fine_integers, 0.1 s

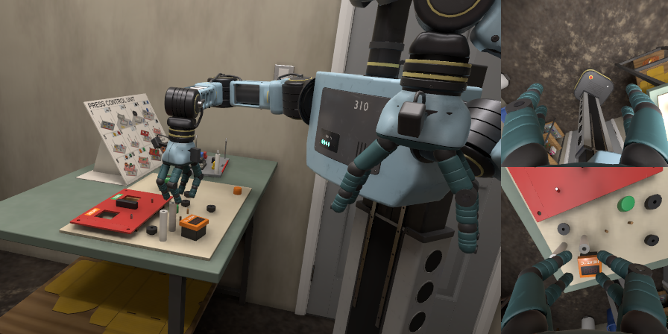R 382 -253 914, 0 0 -100, -85 -53 0, 34, tips 19 -25 131, 19 25 131, -19 25 131, -19 -25 131. L 301 300 1091, 0 0 -100, 48 -88 0, 112, tips 19 66 131, 19 -66 131, -19 -66 131, -19 66 131. Base. Camera 631 542 1237, -46 -84 -28, -88 46 9
38190,-25305,91422,27487,-15210,-17,3383,1872,-2470,13072,1857,2533,13101,-1857,2466,13063,-1857,-2535,13067,30117,30047,109132,30428,7706,-26,11170,1857,6608,13105,1857,-6609,13104,-1857,-6609,13104,-1857,6611,13103,0,0,0

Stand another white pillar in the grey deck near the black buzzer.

38223,-25353,90945,27482,-15213,-21,3387,1872,-2476,13070,1857,2551,13100,-1857,2446,13061,-1857,-2459,13064,30108,30047,109136,30428,7708,-20,11170,1857,6610,13104,1857,-6609,13104,-1857,-6609,13104,-1857,6614,13101,-10,-16,-2
